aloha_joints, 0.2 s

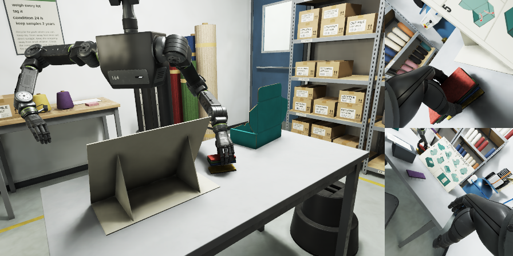R joints 37 96 -78 118 136 -27 -88, 322 -321 962, 6 12 -99, 42 90 14, 73, tips 13 -3 105, 17 82 106, 3 82 105, -10 82 102, -23 82 89. L joints -57 0 36 125 35 -39 -7, 151 408 847, 0 0 -100, -90 -43 0, 49, tips 13 -7 105, 18 -69 105, 4 -69 105, -11 -69 103, -23 -67 92. Torso joints 844. Base. Camera 1096 575 1281, -92 -28 -29, -28 96 -5
[-0.995, -0.003, 0.636, 2.185, 0.613, -0.684, -0.120, 0.61, 0.013, -0.007, 0.105, 0.018, -0.069, 0.105, 0.004, -0.069, 0.105, -0.011, -0.069, 0.103, -0.023, -0.067, 0.092, 0.639, 1.675, -1.357, 2.064, 2.372, -0.479, -1.535, 0.90, 0.013, -0.003, 0.105, 0.017, 0.082, 0.106, 0.003, 0.082, 0.105, -0.010, 0.082, 0.102, -0.023, 0.082, 0.089, 0.844, 0.000, 0.000, 0.000]

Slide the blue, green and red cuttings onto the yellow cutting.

[-0.988, -0.001, 0.630, 2.171, 0.611, -0.678, -0.123, 0.43, 0.013, -0.023, 0.103, 0.018, -0.060, 0.104, 0.004, -0.065, 0.104, -0.011, -0.066, 0.102, -0.023, -0.066, 0.092, 0.639, 1.675, -1.357, 2.064, 2.371, -0.479, -1.535, 0.90, 0.013, -0.003, 0.105, 0.017, 0.082, 0.106, 0.003, 0.082, 0.105, -0.010, 0.082, 0.102, -0.024, 0.082, 0.089, 0.844, 0.000, 0.000, 0.000]
